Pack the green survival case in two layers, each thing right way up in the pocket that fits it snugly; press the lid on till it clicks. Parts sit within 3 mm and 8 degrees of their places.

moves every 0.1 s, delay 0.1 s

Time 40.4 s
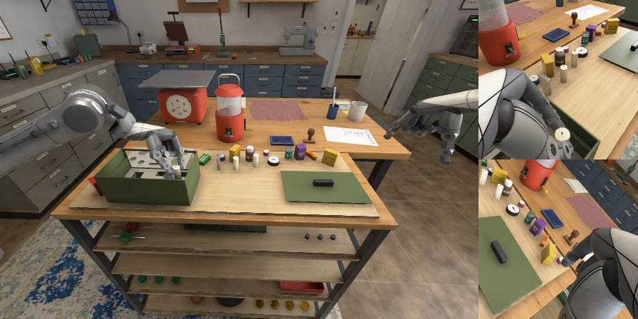C536 R604566351500600500455500590074t509490633i517612634m507547580r489543572e652535251 L456590355537586465447488416005t516464634i517434635m507451568r489453560e363571292 E503536

L500513499t501484495
Lt501483495
Lt501483495
L500501499t501484495
Lt501484494
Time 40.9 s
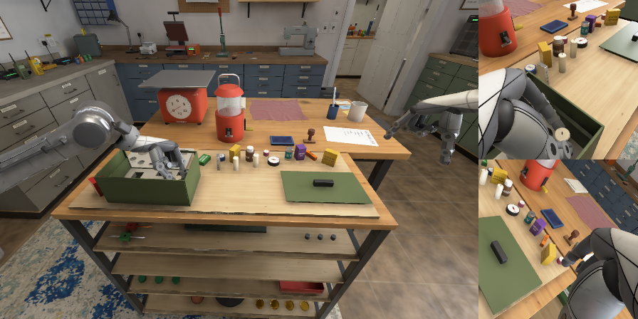C536 R604566351500600500455500590074t509490633i517612634m507547580r489543572e652535250 L456595355537586464447488416005t516463634i517434635m507451568r489453560e362573291 E503536

Lt501484494
Lt501484494
Lt501484495
Lt501484495
Lt501484495
Lt501484495
Lt501484495
Lt501484495
Lt501483495
Lt502483495
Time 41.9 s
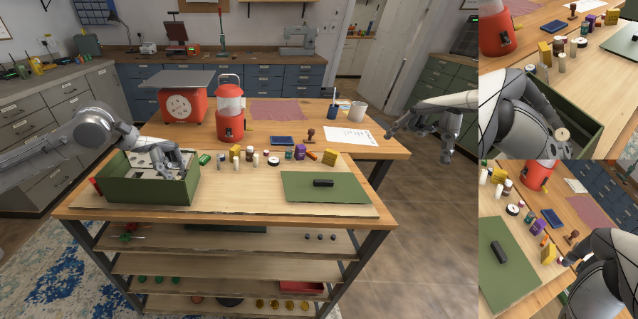C536 R604566351500600500455500590074t509490633i517612634m507547580r489543572e652535250 L456595355537586464447488416005t516464634i517434635m507451568r489453560e363573291 E503536

Lt502484495
Lt502484495
Lt502484495
Lt502484495
Lt502484495
Lt502484495
Lt502484495
Lt502484495
Lt502484495
Lt502484495
L500501499t502484495
L500501499501500501500t502484495
L500502499t502484495
L499503499501500500500t502484495
L499504499t502484495
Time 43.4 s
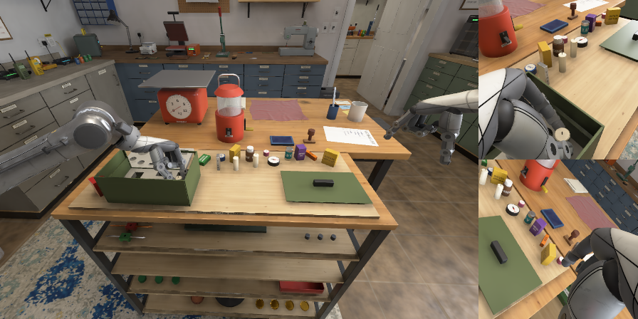C536 R604566351500600500455500590074t509490633i517612634m507547580r489543572e651535250 L457595355536586465447488416005t516464634i517434635m507451568r489453560e362573291 E503536

L499504499t502484495
L500504499t502484495
L500504499t502484495
L500505499t502484495
Lt502484495
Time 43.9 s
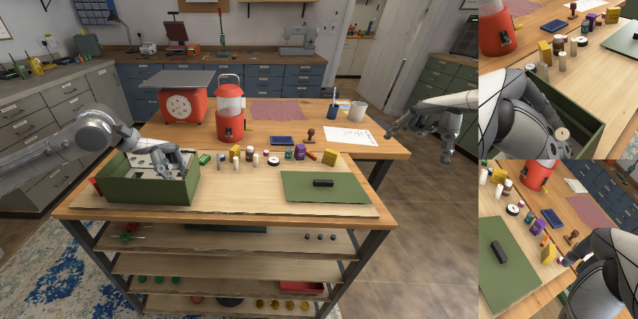C536 R604566351500600500456500590074t509490633i517612634m507547580r489543572e651535251 L457596356537586466447489416004t516463634i517434635m507451568r489453560e362574291 E503536

Lt502484495
L499504498t502484495
Lt502484495
Lt502484495
Lt502484495
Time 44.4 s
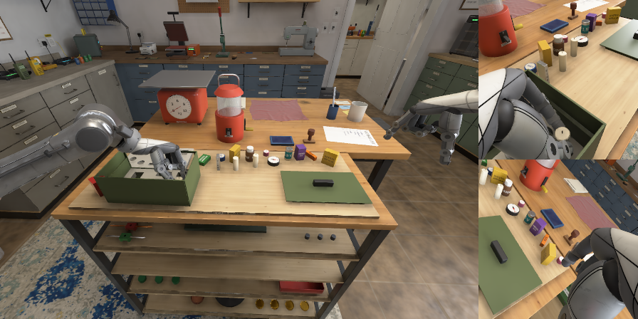C536 R604566351500600500455500590074t509490633i517612634m507547580r489543572e651535251 L457597356537586466447489416004t516463634i517434635m507451568r489453560e362574291 E503536

Lt502484495
Lt502484495
Lt502484495
Lt502484495
Lt502484495
Lt502484495
L499501498t502484495
L499496498t502484495
L499494498t502484495
Lt502483495
L500498499t502483495
Lt502483495
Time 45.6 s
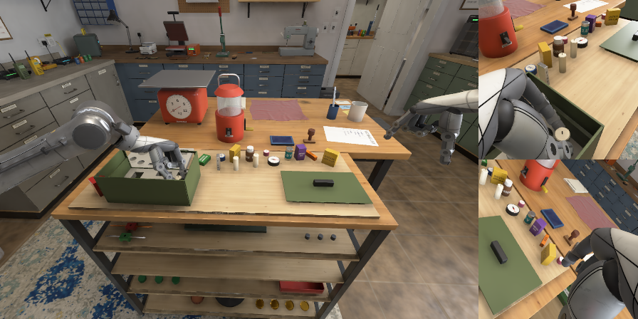C536 R604566351500600500455500590074t509490633i517612634m507547580r489543572e652535250 L456595355537586465447489416005t516464634i517434635m507451568r489453560e362573291 E503536

Lt502483494
hold
hold
hold
hold
hold
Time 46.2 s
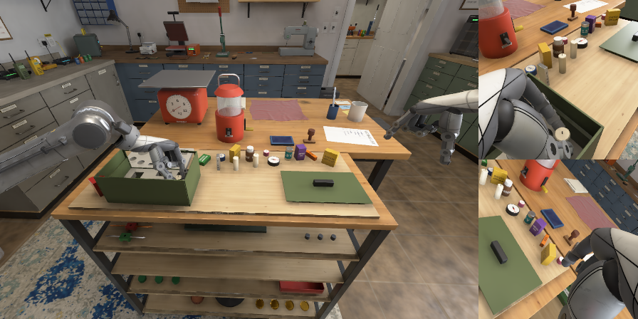C536 R604566351500600500455500590074t509490633i517612634m507547580r489543572e652535250 L457594355537586465447489416004t516463634i517434635m507451568r489453560e362573291 E503536

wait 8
L499503499501500500500
L499504499502500500500
L499504499
L499504499
L499505499
L499505499
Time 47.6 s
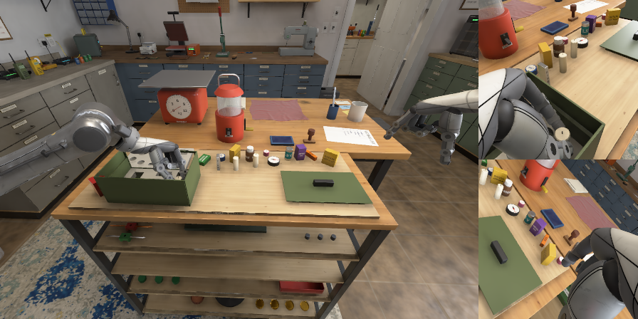C536 R604566351500600500455500590074t509490633i517612634m507547580r489543572e652535250 L456596355537587467447490416004t516463634i517434635m507451568r489453560e362573291 E503536

L499504499
L499505499
hold
hold
hold
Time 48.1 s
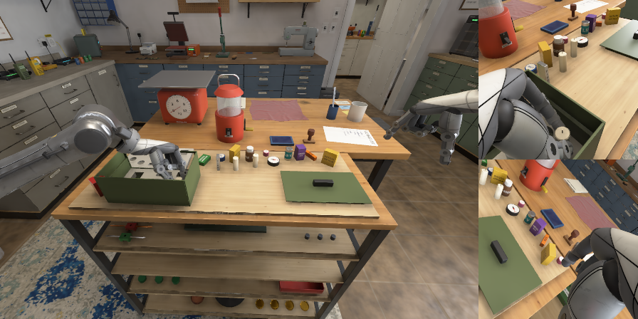C536 R604566351500600500455500590074t509490633i517612634m507547580r489543572e651535251 L456597356537587467447490416004t516463634i517434635m507451568r489453560e362574291 E503536

hold
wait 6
L499499499
L499495499
L499495499
hold
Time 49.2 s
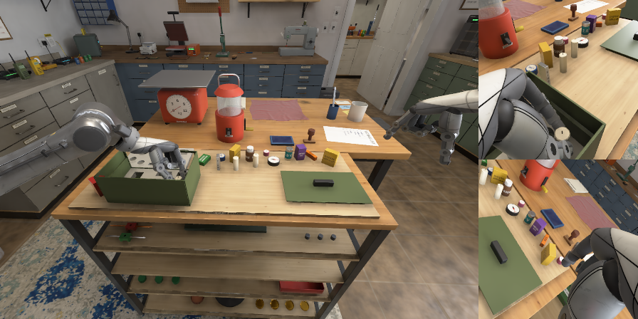C536 R604566351500600500455500590074t509490633i517612634m507547580r489543572e652535250 L456595356537587467447490416004t516463634i517434635m507451568r489453560e362573291 E503536

hold
hold
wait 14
L500502499500500499500
L500503499500500498500
L500503499
